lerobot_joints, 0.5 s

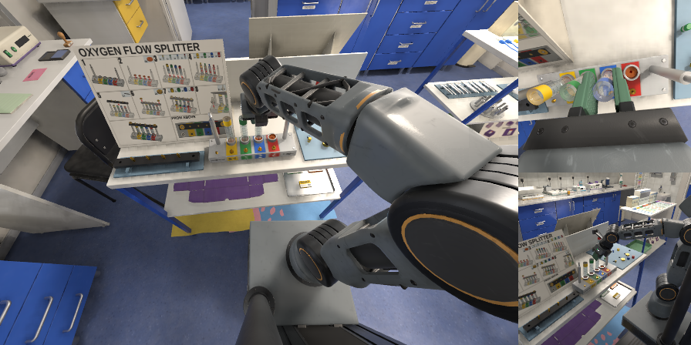R joints -30 -10 117 -16 46 32, 425 163 135, 50 5 -87, 10 -100 0, 23. Torso joints 302. Base. Camera 8 166 495, 52 -1 -86, -1 -100 0
{"j1.pos": -29.5, "j2.pos": -10.5, "j3.pos": 117.4, "j4.pos": -16.3, "j5.pos": 46.4, "j6.pos": 32.3, "grip.pos": 25, "t1.pos": 302.5, "forward.pos": 0.0, "left.pos": 0.0, "turn_left.pos": 0.0}

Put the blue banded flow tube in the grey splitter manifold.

{"j1.pos": -29.6, "j2.pos": -9.9, "j3.pos": 119.2, "j4.pos": -17.0, "j5.pos": 44.2, "j6.pos": 33.2, "grip.pos": 14, "t1.pos": 302.5, "forward.pos": 0.2, "left.pos": 0.0, "turn_left.pos": 0.0}
